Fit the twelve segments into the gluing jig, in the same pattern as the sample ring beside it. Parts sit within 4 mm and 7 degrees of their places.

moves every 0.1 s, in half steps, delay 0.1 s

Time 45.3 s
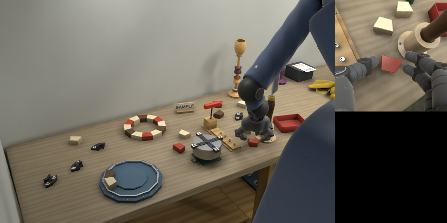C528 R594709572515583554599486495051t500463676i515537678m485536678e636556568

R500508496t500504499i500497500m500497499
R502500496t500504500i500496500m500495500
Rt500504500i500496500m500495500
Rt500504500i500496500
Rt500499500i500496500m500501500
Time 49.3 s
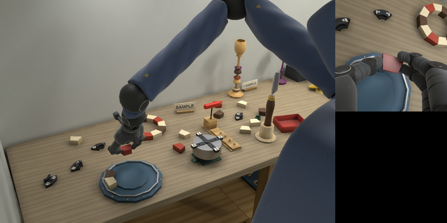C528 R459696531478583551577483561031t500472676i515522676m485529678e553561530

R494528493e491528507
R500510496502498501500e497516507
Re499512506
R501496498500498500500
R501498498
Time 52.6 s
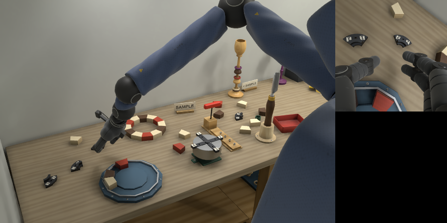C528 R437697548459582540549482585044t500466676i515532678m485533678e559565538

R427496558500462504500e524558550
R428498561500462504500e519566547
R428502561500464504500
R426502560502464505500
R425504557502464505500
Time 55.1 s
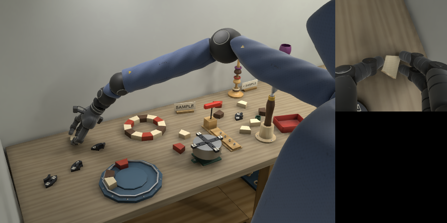C528 R402711578439579507488481597027t500475676i515523678m485525678e554597545

Rt500501500i500501500m500500499
R499498497t500503499i500499499m500497499
R499496497t500506497i500497498m500495498
R499480497
R504462495t500506498i500496499m500492498
R516446487
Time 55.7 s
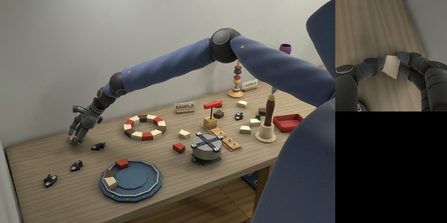C528 R402709578439579507488481597024t500477675i515520677m485526678e555594545

R531438478500498500500
R554442465
R573456451501498498500
R585470445503496499500
R585482443
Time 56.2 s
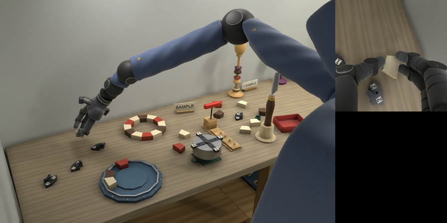C528 R413696570439579508487481597022t500477676i515518676m485526678e565580550

R586490441
R587496439499498497500
R589498440501496498500
R589500440
R588502442
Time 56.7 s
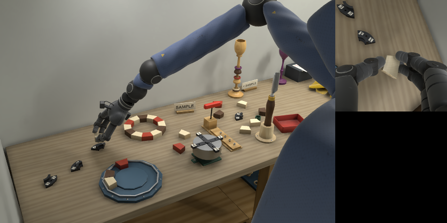C528 R436693555438578507485479597022t500477676i515518676m485526678e582567556

R586504441501498498500
R586506441501496498500e543480512
R585510443e541484511
R576516450501498498500
R559518458501498498500
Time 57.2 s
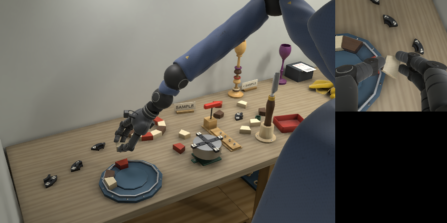C528 R462695539438578507483478596022t500477676i515518676m485526678e597560560

R539522471
R522522483
R510514491
hold
hold
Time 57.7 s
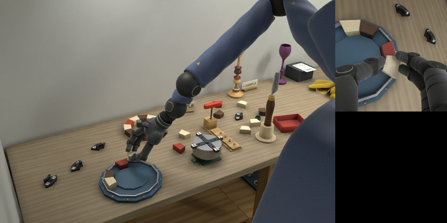C528 R469700533439579507482478596022t500477676i515518676m485526678e599561562

hold
R499502497500498500500
R498506499
R498514499
R499518497
R498518495
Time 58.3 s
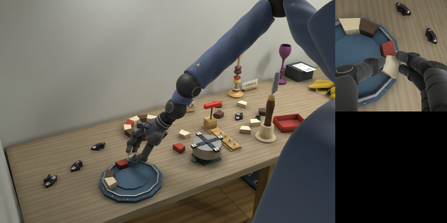C528 R469703534439579506482478596022t500477676i515518676m485526678e598564562

R496514494
R496512494
R497510497
R499510497
R499510497e493510501
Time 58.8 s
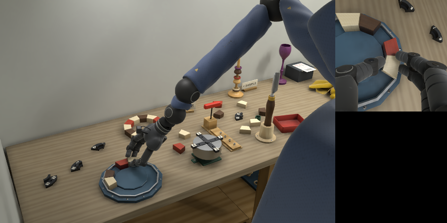C528 R469706533439579506482478596022t500477676i515518676m485526678e597566563

hold
hold
hold
Rt500503499m500493498
R499496497t500501500m500498500
R499494497t500499500i500501500m500501500
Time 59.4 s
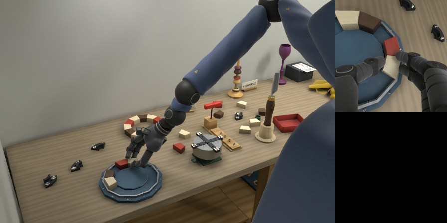C528 R469708533438579506482478596023t500476676i515518676m485526678e596567563

R499492497t500498500i500502500m500502500
R499480497t500497500i500504500m500503500
R502468501t500496500i500505500m500504500
R509458519502508496500t500494500i500510501m500504500
R518458545501516494500m500502500
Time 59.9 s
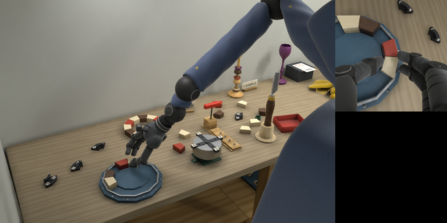C528 R470702535439579508483478596033t500472676i515523676m485530678e598562562

R527466568499522493500t500495501i500509502m500502500
R536476587498526490500e530476500
R540484594498530490500e529486504
R540486594498530490500m500501500e541516522
R540490594498530490500t500499500i500501500e542524524
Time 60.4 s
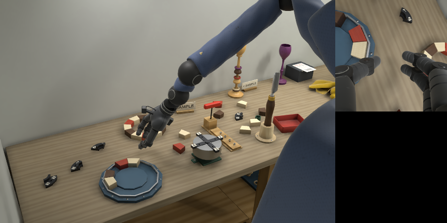C528 R478697555447583518503481598042t500467677i515532678m485532678e606557562

R544490595496530489500e535520519
R546490591496530489500e539532526
R547492588496530489500e537532525
R553496590496530489500e529518514
R554492588497530492500e527510509
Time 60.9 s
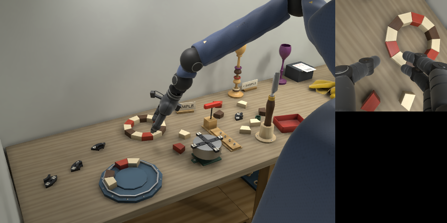C528 R493695583463589526530485594044t500466677i515532678m485532678e619563569

R557492585495530491500e537534520
R560494583495530491500e538540523
R567498581495530491500e533522514
R570496576494530493500e529508508
R572494570492530492500e530508506
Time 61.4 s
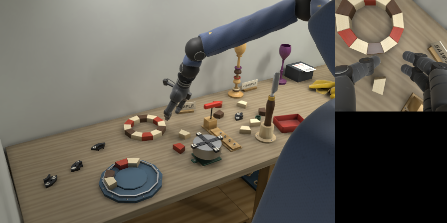C528 R509695604475592529552487585044t500466677i515532678m485532678e628568572

R577494568492530492500e532508507
R582496563492528494500e536510507
R587496557493528495500e541508507
R593498551492530494500
R594496545492530494500
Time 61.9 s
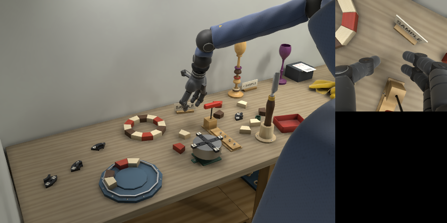C528 R532695622487595527572490569044t500466677i515532678m485532678e639569574

R596498541491530496500
R597498537491530496500e562538512
R600498532491530496500e565540511
R602500526491528496500
R602498522490528498500
